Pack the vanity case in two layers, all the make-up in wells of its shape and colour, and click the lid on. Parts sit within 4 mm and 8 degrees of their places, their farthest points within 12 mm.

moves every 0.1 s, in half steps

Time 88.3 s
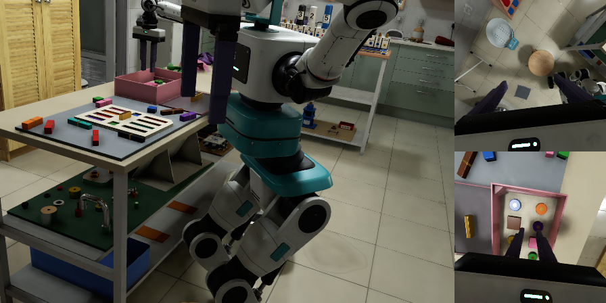C523 R428603684500600501409500541033e502551684 L494553408500600500462500593128e561506436

R495504387e484506499
R495504387e476512498
R497502389
R497502387
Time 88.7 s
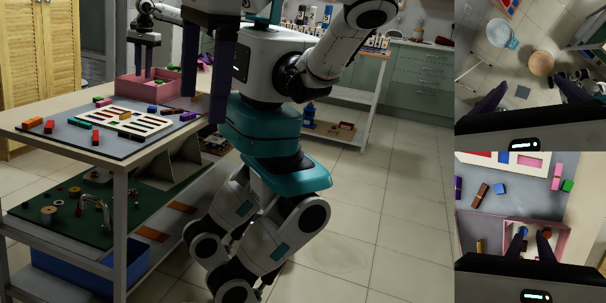C523 R427604659500600501409499541033e497552683 L494553408500600500462500593128e561505436

R497504387
R495504387
R497504389498502500500
R497502389
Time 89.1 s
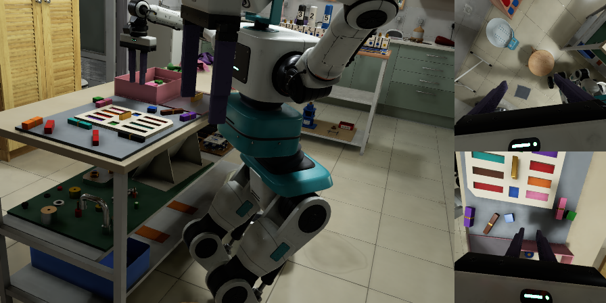C523 R426604635500600501409500542033e484553680 L494553408500600500462500593128e561505436

R497502389
R497504389
R497504389
R496506395e420508447
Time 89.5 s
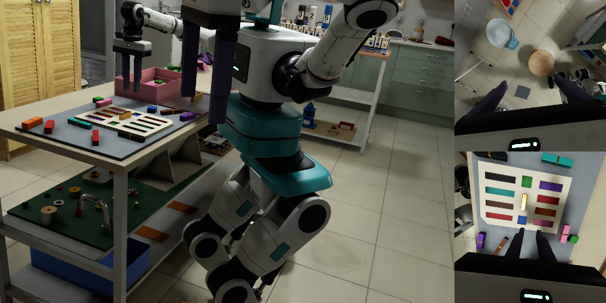C523 R426605610500600500409500542033e466557671 L494553408500600500462500593128e561505436

R497514411
R498524430
R500534454
R498538472
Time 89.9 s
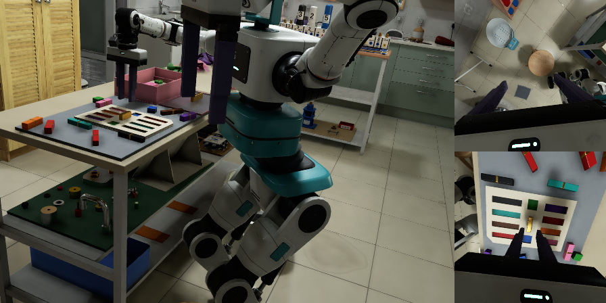C523 R425610595500600500409500542033e455559662 L494553408500600500462500593128e561505436

R499532488
R500522496
R500512500500502500500
R500508500
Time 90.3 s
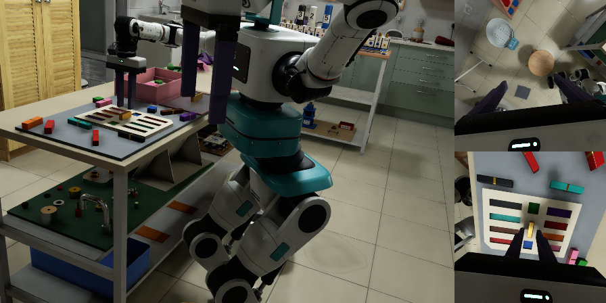C523 R425615593500600500410500543033e454560661 L494553408500600500462500593128e561505436

hold
hold
hold
R500512500
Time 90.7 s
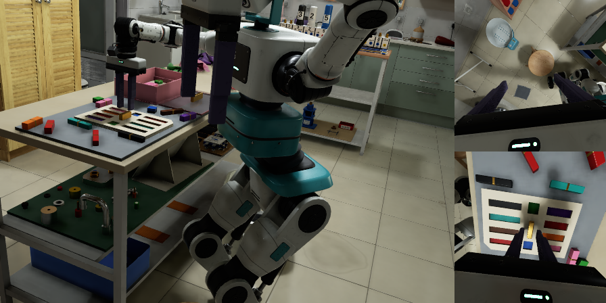C523 R425616593500600500410500543033e454560661 L494553408500600500462500593128e561505436

R498526500
R500532502
R500532500
R500524500
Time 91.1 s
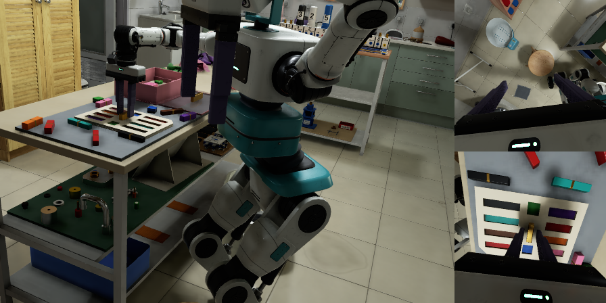C523 R425623593500600500410500543033e455562661 L494553408500600500462500593128e561506436

R500516500
R500508500
R500502500
hold
R500500500500500500477
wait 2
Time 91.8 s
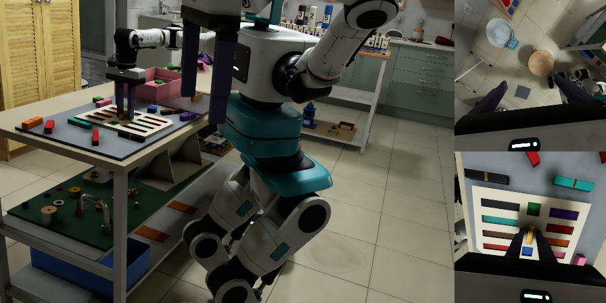C523 R425624593500600500410500543033e455563661 L494553408500600500462500593128e561505436

hold
hold
hold
R500500500500500500494
R500500500500500500494
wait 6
R500478500
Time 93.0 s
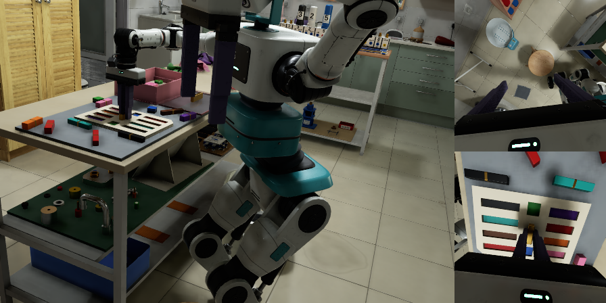C523 R425624593500600500410500543015e455563661 L494553408500600500462500593128e561505436

R500452500
R500426504500502500500
R501412510500506500500
R500420522500512500500
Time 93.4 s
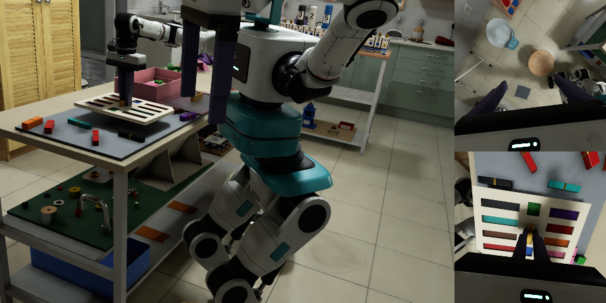C523 R425610594500600500411500545015e454559661 L494553408500600500462500593128e561505436

R501440536500520500500
R502464550500526500500
R503480560500532500500
R505492565500536500500
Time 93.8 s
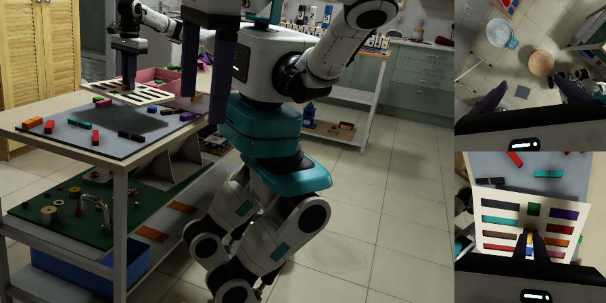C523 R425601604500600500421500561015e461556667 L494553408500600500462500593128e561505436

R503496566500536500500
R503496568502536500500
R503496568502536498500
R505496569500536500500
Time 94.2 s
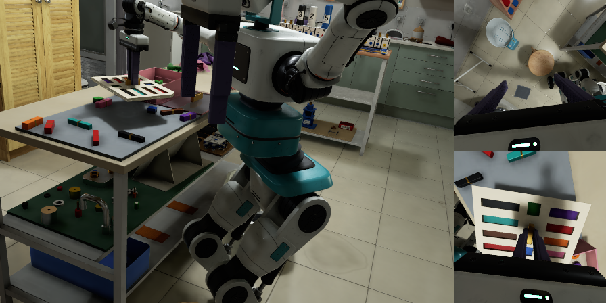C523 R426600619500600500441500580015e472555674 L494553408500600500462500593128e561506436

R505496569500538500500
R505496569502538500500
R503496568502536500500
R503496568500536500500
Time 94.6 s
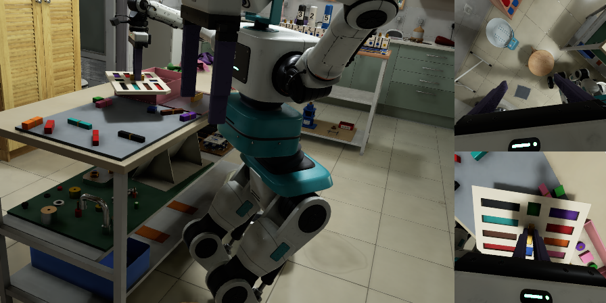C523 R427600634500600500466500594015e483553680 L494553408500600500462500593128e561506436

R505496569500536500500e541500515
R505496567500536500500
R503494566502536500500
R503496568502536500500
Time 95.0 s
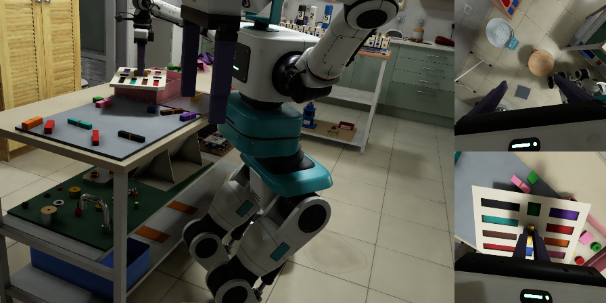C523 R428599649500600500493500600015e492553682 L494553408500600500462500593128e561505436

R503496568500536500500
R505496569500538500500
R503496566502536500500
R503496560502532500500
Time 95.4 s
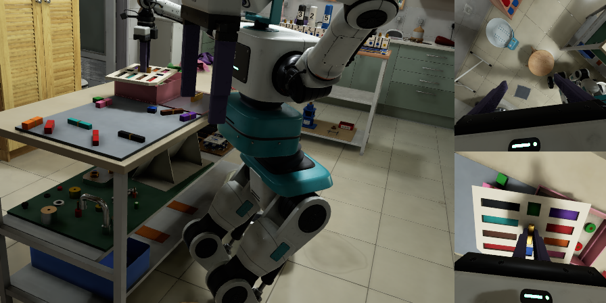C523 R428598664500600500521500598015e498552683 L494553408500600500462500593128e561505436

R504498554500528500500
R503500542500522500500
R502504530502516500500
R501508518502510500500
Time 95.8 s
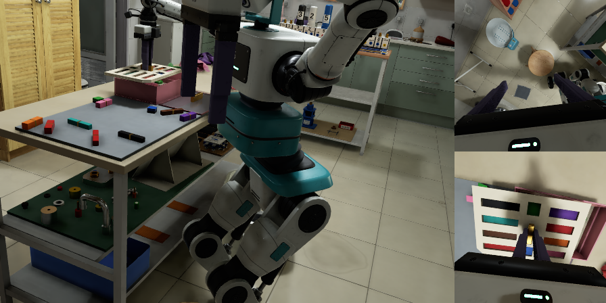C523 R429599674500600500538500592015e501551684 L494553408500600500462500593128e561505436

R499510508
R500508502500502500500
hold
R500500498
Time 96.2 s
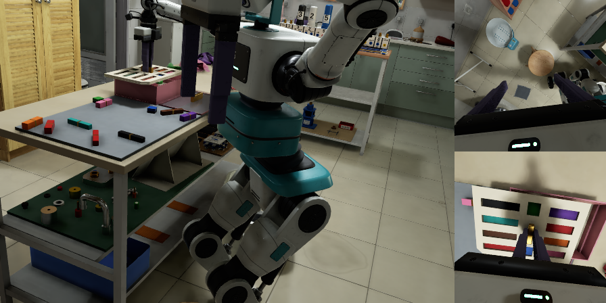C523 R429601675500600500541500591015e502551684 L494553408500600500462500593128e561505436

hold
R500500500
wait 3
R505498514498500500500
R512498529496500498500
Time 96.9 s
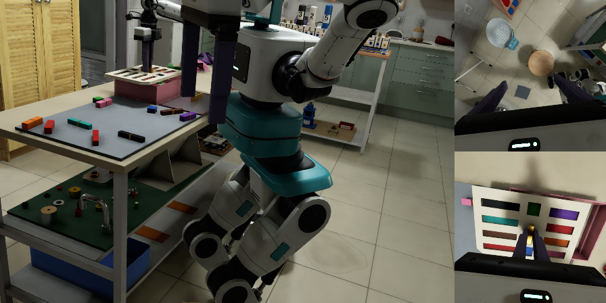C523 R429601676500600500540500591015e502551684 L494553408500600500462500593128e561505436

R517500543494500498500
R518500550494500498500
R518500550494500496500
R516500545496500496500e508486499
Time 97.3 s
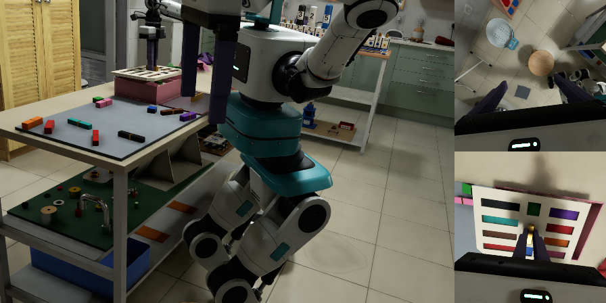C523 R433601686503600495540504591015e504550684 L494553408500600500462500593128e561505436

R515500537498500498500e508478499
R512498531498500498500
R508498523
R505500514498500500500
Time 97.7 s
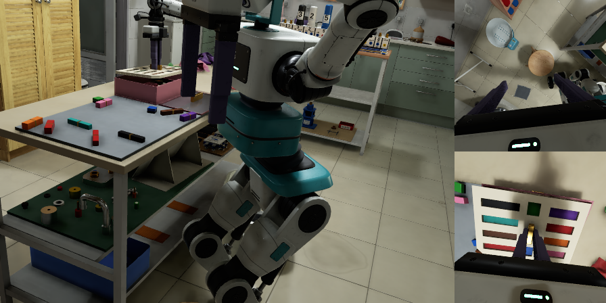C523 R436601693505600493540505591015e505547684 L494552408500600500462500593128e561505436

R501504510
R497510508
R497512508
R498510506
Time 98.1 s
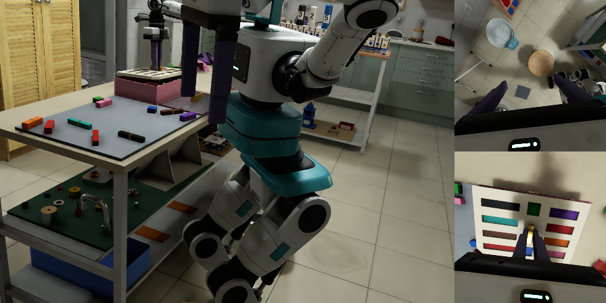C523 R436603695505600492540505591015e505547684 L494553408500600500462500593128e561505436

R500512502502500500500
R500518500504500502500
R500524500506500502500
R500528500506500502500
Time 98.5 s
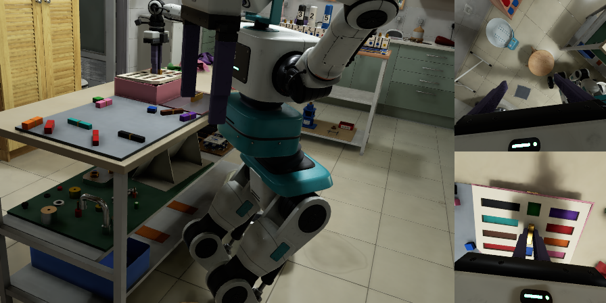C523 R436607696503600495541503591015e506547684 L494553408500600500462500593128e561505436

R500526500506500504500
R500524498506500504500
R500524498504500502500
R500524498502500500500
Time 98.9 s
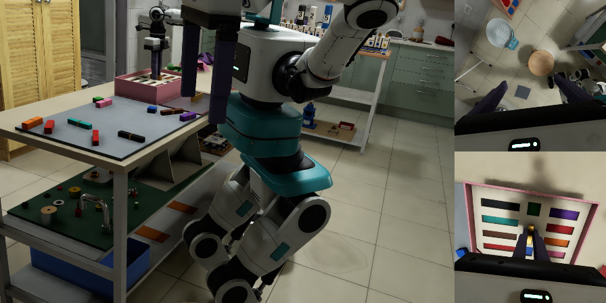C523 R436613695501600499541500591015e509547684 L494553408500600500462500593128e561505436

R502516498
hold
R500500500
hold
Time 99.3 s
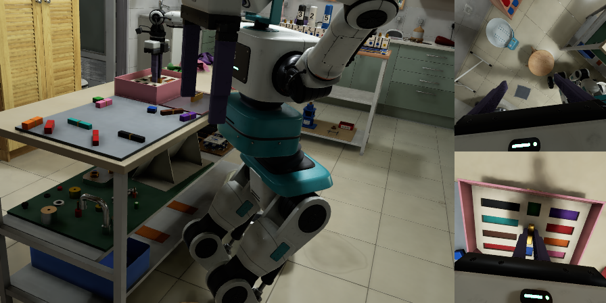C523 R436616695501600500541500591015e509547684 L494553408500600500462500593128e561505436

R500498500
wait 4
R502498500
hold
hold
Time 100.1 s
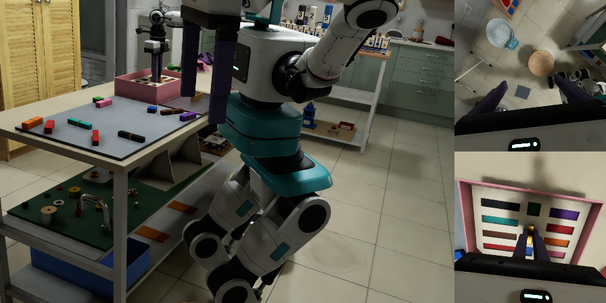C523 R436616695501600500541500591015e510547684 L494553408500600500462500593128e561505436

hold
R500500500500500502510
hold
R500500498500500500500
hold
